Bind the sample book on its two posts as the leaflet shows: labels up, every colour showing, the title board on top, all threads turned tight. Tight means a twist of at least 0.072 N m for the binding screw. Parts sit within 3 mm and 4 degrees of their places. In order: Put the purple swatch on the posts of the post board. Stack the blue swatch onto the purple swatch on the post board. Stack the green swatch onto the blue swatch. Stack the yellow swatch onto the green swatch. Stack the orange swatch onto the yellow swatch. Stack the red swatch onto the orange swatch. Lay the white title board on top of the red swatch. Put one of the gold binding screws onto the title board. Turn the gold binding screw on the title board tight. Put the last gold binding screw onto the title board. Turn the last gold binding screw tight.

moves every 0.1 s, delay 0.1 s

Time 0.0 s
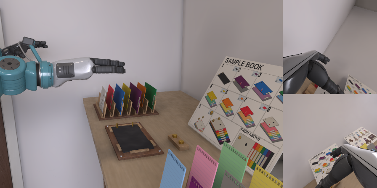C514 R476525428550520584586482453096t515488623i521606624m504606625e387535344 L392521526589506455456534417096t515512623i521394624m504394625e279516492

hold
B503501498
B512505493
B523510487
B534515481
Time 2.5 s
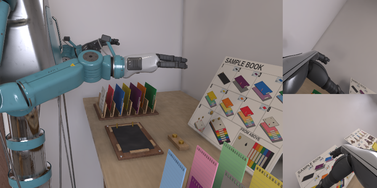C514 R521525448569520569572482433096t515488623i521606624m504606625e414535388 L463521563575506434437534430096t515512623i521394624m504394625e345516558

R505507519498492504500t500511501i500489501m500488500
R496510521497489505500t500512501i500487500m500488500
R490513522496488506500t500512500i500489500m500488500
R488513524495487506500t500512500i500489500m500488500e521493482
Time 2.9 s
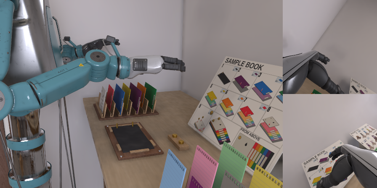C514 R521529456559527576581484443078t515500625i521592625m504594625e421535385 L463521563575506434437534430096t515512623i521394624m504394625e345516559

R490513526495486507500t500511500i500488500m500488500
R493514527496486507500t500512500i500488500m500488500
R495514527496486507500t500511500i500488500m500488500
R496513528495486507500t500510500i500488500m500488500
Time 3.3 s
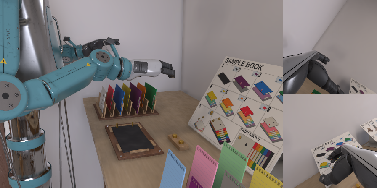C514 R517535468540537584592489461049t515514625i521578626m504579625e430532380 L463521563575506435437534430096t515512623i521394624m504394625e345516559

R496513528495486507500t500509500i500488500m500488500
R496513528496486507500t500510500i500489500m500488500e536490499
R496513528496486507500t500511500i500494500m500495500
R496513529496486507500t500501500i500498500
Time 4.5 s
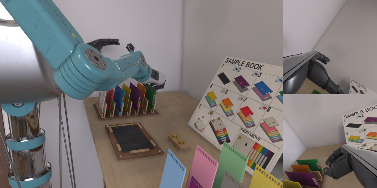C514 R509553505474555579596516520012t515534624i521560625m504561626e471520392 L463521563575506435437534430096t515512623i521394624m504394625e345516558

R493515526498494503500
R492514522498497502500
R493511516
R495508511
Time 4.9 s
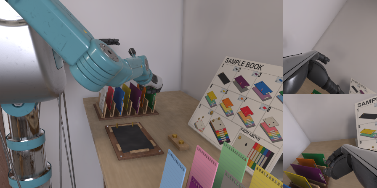C514 R506560515465556575594521528014t515532625i521561626m504561626e477519402 L463521563575506435437534430096t515512623i521394624m504394625e345516559

hold
hold
R500500500
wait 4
R495504510
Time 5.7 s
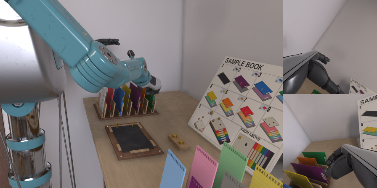C514 R505561517465556575594521527014t515532625i521561626m504561626e476520405 L463521563575506434437534430096t515512623i521394624m504394625e345516559

R490509519
R490512521
R492511518
R494509512
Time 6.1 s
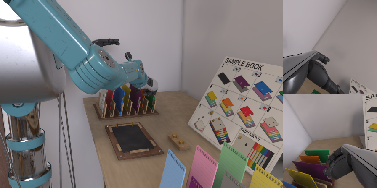C514 R502564523465556575594521528014t515532625i521561626m504561626e473523411 L463521563575506435437534430096t515512623i521394624m504394625e345516559

R496506507
R499503504
hold
hold
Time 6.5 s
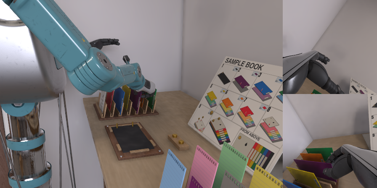C514 R500567527465556575594521528014t515532625i521561626m504561626e472524415 L463521563575506435437534430096t515512623i521394624m504394625e345516559

hold
Rt500506500i500494500m500494500
hold
Rt500506500i500494500m500494500
Rt500505500i500494500m500494500
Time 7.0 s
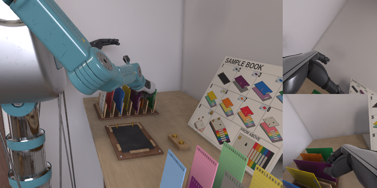C514 R500567527465556575594521527005t515537625i521556626m504557626e472524415 L463521563575506434437534430096t515512623i521394624m504394625e345516559

Rt500505500i500494500m500494500
Rt501507497i500495497m500497498
Rt503522490i499487493m500494495
Rt505535481i498479488m501490493
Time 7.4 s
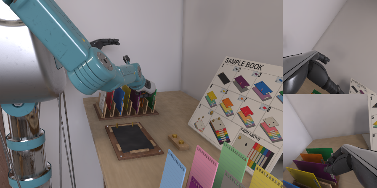C514 R500567527465556575594521527000t515539625i521552626m504553626e472524415 L463521563575506434437534430096t515512623i521394624m504394625e345516559

Rt505537479i497477487m501488493
Rt505535480i497476487m501487493
R500498499
R501496498
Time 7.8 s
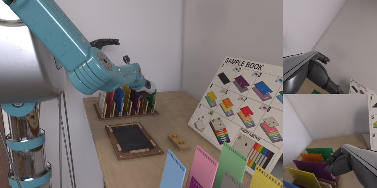C514 R500567527466556575594521527000t515542624i521552625m504553625e472524415 L463521563575506434437534430096t515512623i521394624m504394625e345516559

R503494490
R507491479e508493478
R512490465501500500500e510489465
R515490452e510484455
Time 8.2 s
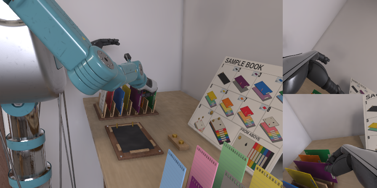C514 R502564520466556575594521527000t515542624i521552625m503553625e473523410 L463521563575506434437534430096t515512623i521394624m504394625e345516559

R517491444e510479450
R518491442e509474450
R518492442e508470452
R518492443e507465456
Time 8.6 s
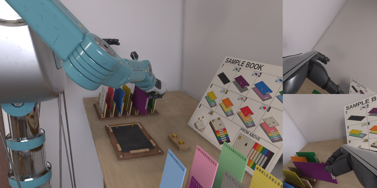C514 R510560497466556576594520527000t515542624i521552625m503553625e477515390 L463521563575506434437534430096t515512623i521394624m504394625e345516558

R515493447498500503500
R511496453496501508500
R505500462493502515500
R499504471490503522500
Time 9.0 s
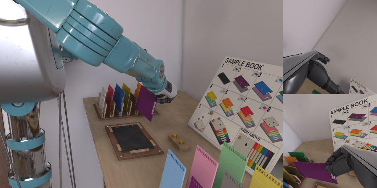C514 R515558475463556574593529525000t515542624i521552625m503553625e480500374 L463521563575506434437534430096t515512623i521394624m504394625e345516558

R494506477488503526500
R492507479488503528500
R492507480488503528500e508492506
R492507481487503528500
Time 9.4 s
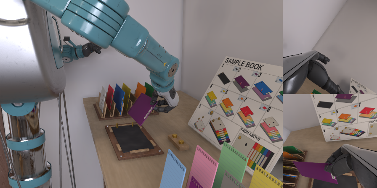C514 R512561465446551567576564513000t515542624i521552625m503553625e483492372 L463521563575506435437534430096t515512623i521394624m504394625e345516558

R492507480487503528500
R492508479487503527500
R493508479487503527500
R492509479487503527500
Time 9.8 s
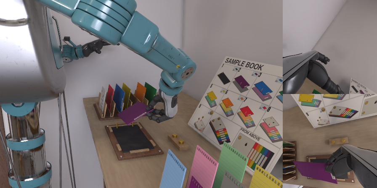C514 R508563456431538562544589495000t515542624i521552625m503553625e486491377 L463521563575506435437534430096t515512623i521394624m504394625e345516558

R493510482488503525500
R494511485491502520500
R495510490494501513500
R497509495497500506500
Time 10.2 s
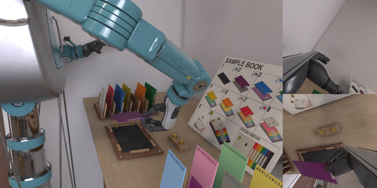C514 R505567448424523560513597479000t515542624i521552625m503553625e489494384 L463521563575506435437534430096t515512623i521394624m504394625e345516558

R499507499
hold
hold
hold
hold
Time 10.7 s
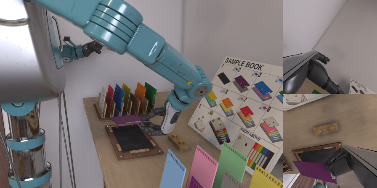C514 R505569448423521560510597478000t515542624i521553625m503553625e489496387 L463521563575506434437534430096t515512623i521394624m504394625e345515558

hold
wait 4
R504509501501502501500
R507517502
R505516502501502501500
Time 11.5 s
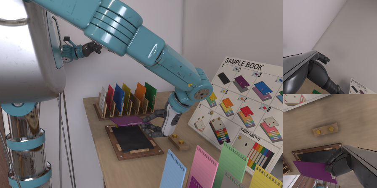C514 R506571448423520561509597478000t515542624i521553625m503553625e489497388 L463521563575506434437534430096t515512623i521394624m504394625e345515558

R502510502
R500506500t504534480
R500505500
R500506501
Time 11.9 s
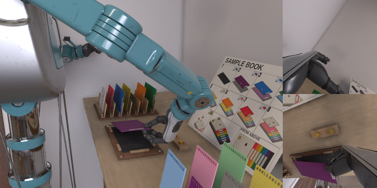C514 R507575448424520562508597479000t515542623i521553625m503553625e488501393 L463521563575506434437534430096t515512623i521394624m504394625e345516558

R500506501
R500506501
R500506501
R500507500501500500500
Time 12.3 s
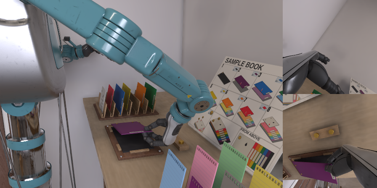C514 R507578449424520562508597479000t515542623i521553625m503553625e488502395 L463521563575506435437534430096t515512623i521394624m504394625e345516558

R500507499502500500500
R500505499
hold
hold
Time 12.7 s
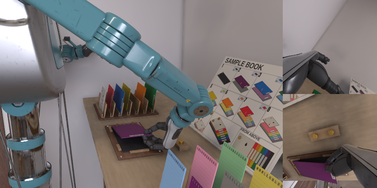C514 R507580449424519562508598481000t515542623i521553625m503553625e487504398 L463521563575506435437534430096t515512623i521394624m504394625e345516558

hold
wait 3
R500500500499500499500t501518492i499487494m501493497
R500499500497499497500t499500500i500499500m500499500
R500498500493498492500t500499500i500501500m500501500e505485483
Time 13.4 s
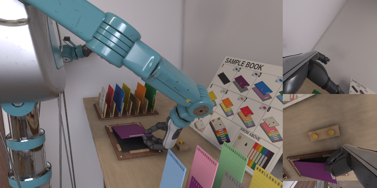C514 R507580449424519562509598480000t515541623i522553625m503553625e487504397 L463521563575506434437534430096t515512623i521394624m504394625e345516558

R500497500488498487500t500499500i499502500m500502500
R499497499486498484500t500499499i500502499m500502499
R499498499485498482500t500498500i500503500m500503500
R499499499486498484500t500494500i500507500m500507500
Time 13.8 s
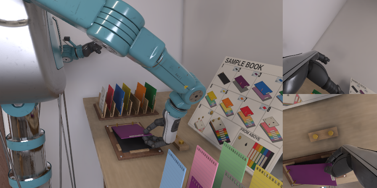C514 R507580448427541555525591466002t514539624i521555625m503555625e490497390 L463521563575506434437534430096t515512623i521394624m504394625e345516559

R500499498489499487500m501505500
R501499494494499492500i500504500
R503500489
R504500486
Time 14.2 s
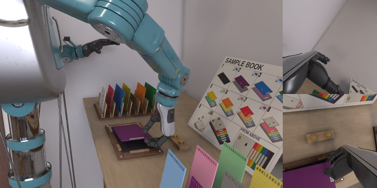C514 R507581447437562546543578454013t514533624i521561625m503561625e491491386 L463521563575506434437534430096t515512623i521394624m504394625e345516559

R504498486500500500500
R502493490502499498500
R500487496504498495500
R499480499508496492500e494485479
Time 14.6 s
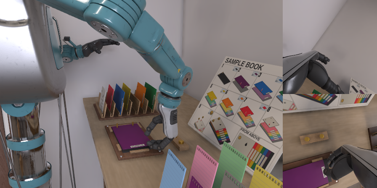C514 R509580442437563546544577455013t514533624i522562625m504561625e490489382 L463521563575506434437534430096t515512623i521394624m504394625e345516559

R499475502512494489500
R497478507517492487500
R495484514520491486500
R493490518523490486500
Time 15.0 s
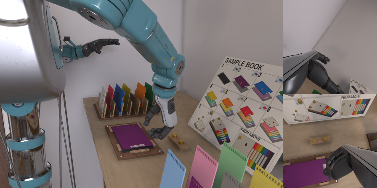C514 R508571443443564552559576472013t514533624i522562625m504561625e486484372 L463521563575506434437534430096t515512623i521394624m504394625e345516559

R493493521524490485500
R493494522524490485500
R492494522525489485500
R493496521524489485500
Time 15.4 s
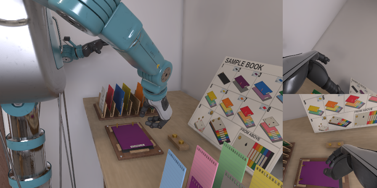C514 R505567452447556564576564506013t514533624i522562625m504561625e480487366 L463521563575506434437534430096t515512623i521394624m504394625e345516559

R494496521523490485500
R493496524522491486500
R492495527519493486500
R489495537512497489500
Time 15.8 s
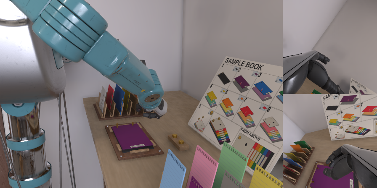C514 R503564462447544573584540537013t514533624i522562625m504561625e473499365 L463521563575506434437534430096t515512623i521394624m504394625e345516559

R487494545504501492500
R488494540500502495500
R491495529499502497500
R493497520499502498500e538467527
